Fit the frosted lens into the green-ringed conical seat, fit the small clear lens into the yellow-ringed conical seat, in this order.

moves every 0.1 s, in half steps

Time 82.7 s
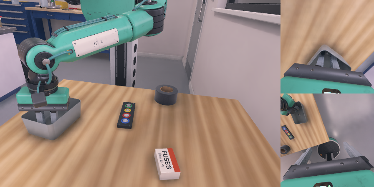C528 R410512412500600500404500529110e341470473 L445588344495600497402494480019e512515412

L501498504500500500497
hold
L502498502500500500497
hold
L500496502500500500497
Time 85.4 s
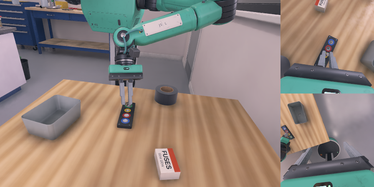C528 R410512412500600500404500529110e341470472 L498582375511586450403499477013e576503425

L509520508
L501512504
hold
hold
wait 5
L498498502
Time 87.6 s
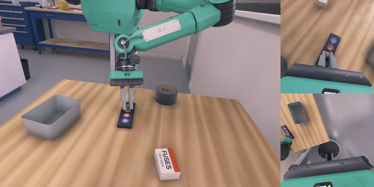C528 R410512412500600500404500529110e341470472 L498586375512586450403499477013e575505425

hold
hold
hold
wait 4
L499490504
L499480504
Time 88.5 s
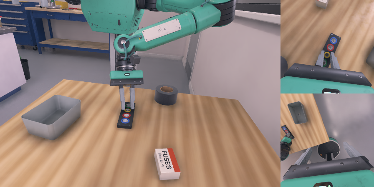C528 R410512412500600500404500529110e341470472 L498586376511586450403499477021e576505425

L499462504
L499444506500500500540
L495426515500500500540
L491416527500500500540
L490418537500500498540e502462502
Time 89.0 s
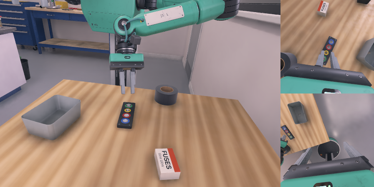C528 R410512412500600500404500529110e341470472 L497570379511586450403499477021e579499427

L491430539500500498540
L493452531500500498540
L495476519500498500540
L496488510500500500529
hold
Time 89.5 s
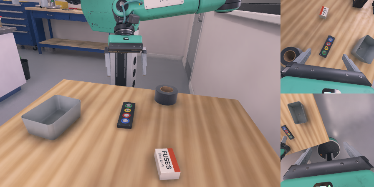C528 R410512412500600500404500529110e341470472 L496559385512586450403500477110e579493427

hold
hold
hold
hold
hold
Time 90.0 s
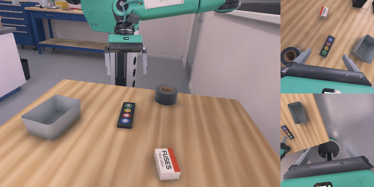C528 R410512412500600500404500529110e341470472 L496559385512586450403500477110e579493427

hold
hold
hold
hold
hold
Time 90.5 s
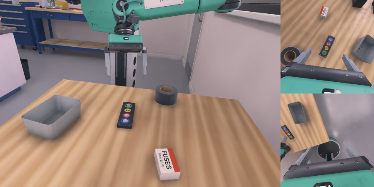C528 R410512412500600500404500529110e341470472 L496559385512586450403500477110e579493427

done
